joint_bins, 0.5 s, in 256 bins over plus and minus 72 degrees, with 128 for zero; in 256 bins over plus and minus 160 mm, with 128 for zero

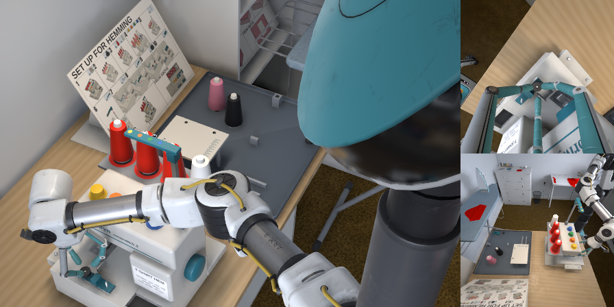R joints 74 36 -90 64 77 -79 108, 693 -359 900, 0 -11 -99, 21 -97 11, 25, tips 0 -17 198, 16 7 198, -18 12 199. Torso joints 476. Base. Camera -52 288 2243, 34 -60 -72, -87 -49 0

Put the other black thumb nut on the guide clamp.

139 155 127 177 134 115 125 43 128 125 128 131 130 128 127 126 128 126 128 128 128
